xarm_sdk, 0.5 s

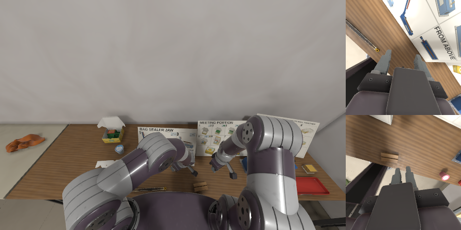R 299 -241 979, 0 1 -100, 50 -87 -1, 16. L 332 -18 935, 23 20 -95, 65 -76 0, 65. Base. Camera 24 2 1674, 72 2 -69, 2 -100 0
right.set_servo_cartesian([298.8, -240.7, 979.1, -179.6, -0.1, 29.7])
right.set_gripper_position(143)
left.set_servo_cartesian([332.1, -17.5, 935.2, -180.0, -17.8, 40.5])
left.set_gripper_position(584)
base.move(0.0, 0.0, 0.0)

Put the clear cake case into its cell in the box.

right.set_servo_cartesian([298.5, -241.6, 979.0, -179.6, -0.1, 29.7])
left.set_servo_cartesian([331.8, -18.4, 935.2, -180.0, -17.8, 40.5])
base.move(-32.2, -157.6, -0.3)
